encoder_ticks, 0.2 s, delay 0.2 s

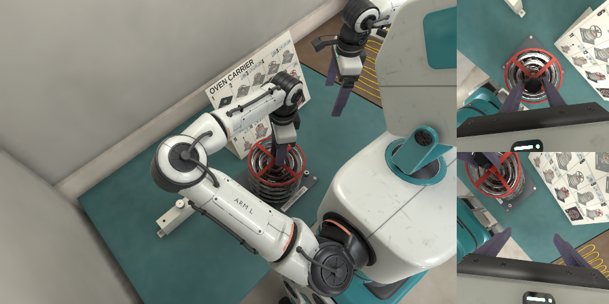R joints 123 43 -95 114 -61 96 19, 365 -164 263, 0 0 -100, 78 -62 0, 116. L joints 122 25 -104 115 117 -79 143, 348 66 193, 0 0 -100, 87 -50 0, 52. Torso joints 385. Base. Camera 31 403 895, 49 -27 -83, -58 -81 -8
3447,2542,966,3344,1353,3144,2269,116,3440,2337,862,3357,3379,1146,3681,52,385,0,0,2048

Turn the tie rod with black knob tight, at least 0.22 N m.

3447,2543,966,3344,1353,3144,2269,116,3465,2332,839,3362,3391,1168,3797,52,385,0,0,2048
